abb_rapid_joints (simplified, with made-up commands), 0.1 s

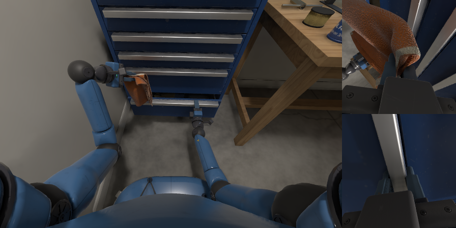R joints -9 5 76 -129 -14 40, 675 -165 177, 100 -3 0, 0 0 100, 29. L joints 11 30 122 39 -107 86, 609 183 456, 63 -49 -60, 64 -11 76, 14. Torso joints 117. Base. Head 0 55. Camera 103 0 872, 57 0 -82, 0 -100 0
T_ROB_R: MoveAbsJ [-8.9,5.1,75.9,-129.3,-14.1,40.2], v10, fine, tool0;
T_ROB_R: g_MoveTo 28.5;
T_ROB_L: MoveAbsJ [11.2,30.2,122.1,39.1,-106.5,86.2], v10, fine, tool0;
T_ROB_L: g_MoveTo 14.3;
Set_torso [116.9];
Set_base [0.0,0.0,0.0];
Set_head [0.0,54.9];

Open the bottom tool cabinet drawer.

T_ROB_R: MoveAbsJ [-9.5,1.6,79.7,-127.1,-14.5,37.9], v200, fine, tool0;
T_ROB_R: g_MoveTo 0.0;
T_ROB_L: MoveAbsJ [11.2,30.1,122.3,39.1,-106.2,86.1], v10, fine, tool0;
T_ROB_L: g_MoveTo 8.0;
Set_base [-0.1,0.0,0.0];
